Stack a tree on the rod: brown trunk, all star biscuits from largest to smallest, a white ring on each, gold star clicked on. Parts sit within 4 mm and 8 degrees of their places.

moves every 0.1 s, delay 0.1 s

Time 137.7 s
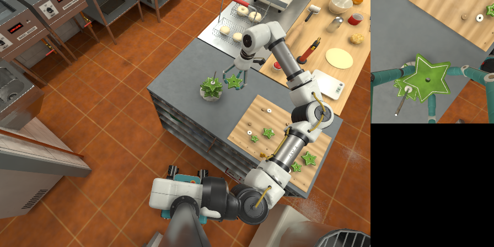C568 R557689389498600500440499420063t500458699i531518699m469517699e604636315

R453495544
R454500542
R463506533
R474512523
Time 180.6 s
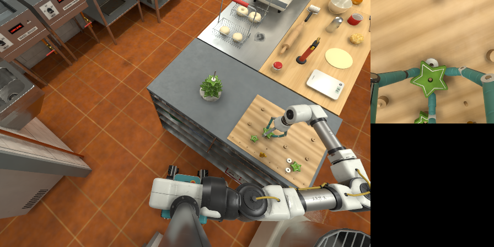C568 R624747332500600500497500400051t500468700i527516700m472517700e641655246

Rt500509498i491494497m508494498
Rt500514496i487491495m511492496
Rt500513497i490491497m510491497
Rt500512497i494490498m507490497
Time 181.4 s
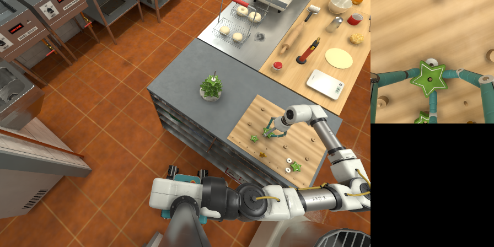C568 R624747332500600500497500400044t500468699i521514699m477515699e641655246

R498486500i497490498m504489498
R495474503500501500500
R483464513500505499500e500494512
R471463524500509499500e498494527
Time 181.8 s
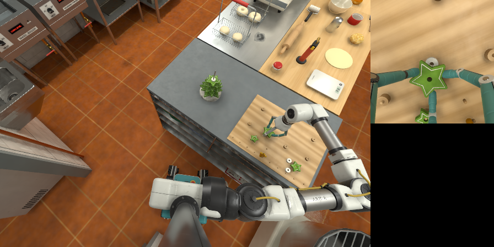C568 R623744332500600500497500400045t500467699i522514699m477514699e640654246

R461463533500512499500i498490498m504490498
R458464536499513499500
R457464536499513499500
R457464536500513500500
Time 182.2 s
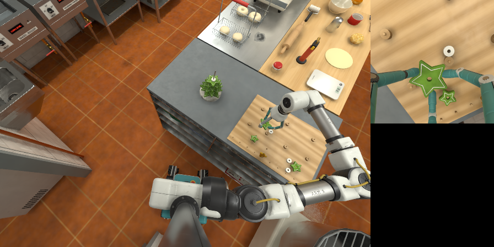C568 R612731342501600500485500401045t500467699i522514699m477514699e639652258

R457465536500513500500
R457465536500513500500
R457465536500514499500
R457464536500514499500i499490498m503490498
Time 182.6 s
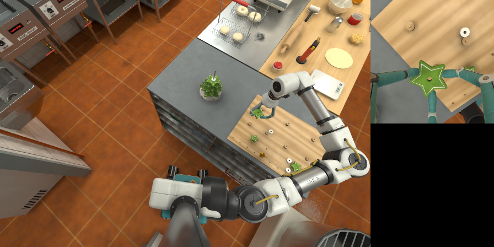C568 R596718356501600499467499405045t500467699i522513698m477514699e633649279

R457465536500513499500
R457465536500513499500
R457465536501513499500
R457465536501514499500e467481542
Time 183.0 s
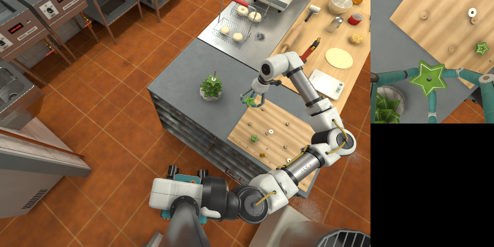C568 R584707367502600498454499411045t500467699i523513698m477514698e626646292

R456465536501513499500
R456466536500513499500
R455469537500512500500
R454474538500510500500
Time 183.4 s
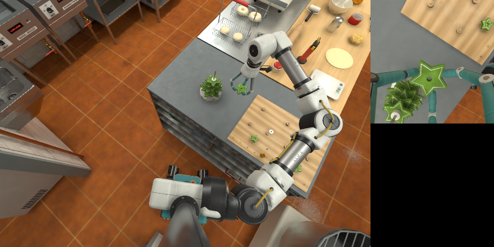C568 R569695380502600498440500420045t500467699i523513698m477514698e613639307

R453481540501507500500
R451487541501505499500
R451494541
R452499540
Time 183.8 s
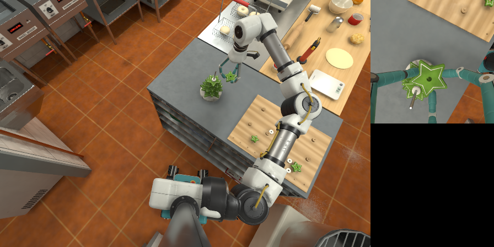C568 R552688396502600497432500427045t500467699i523513698m477514698e590634323

R461507532501500500500
R472512522
R485511511
hold
